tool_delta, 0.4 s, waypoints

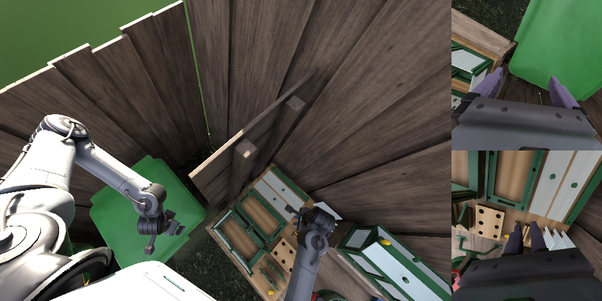R 323 844 16, 0 100 0, 32 0 95, 20. L -226 784 8, 0 100 0, -88 0 48, 94. Base. Camera 1019, 0 92 40, 100 0 0

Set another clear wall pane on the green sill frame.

R362542530500500556500 L500500500 B500500500
